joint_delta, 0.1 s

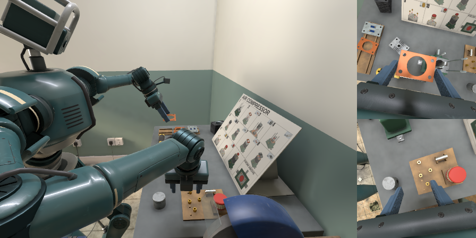R joints 91 52 -98 101 -77 66 -40, 473 -178 97, 2 36 -93, 100 -8 -1, 63. L joints 87 53 -75 135 -112 95 78, 416 174 199, 50 0 -87, 0 -100 0, 83. Torso joints 394. Base. Camera 432 -598 497, 4 92 -38, 100 -5 -1

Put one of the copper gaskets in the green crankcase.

R499500500500499498499500 L518393481503499546600498 T502
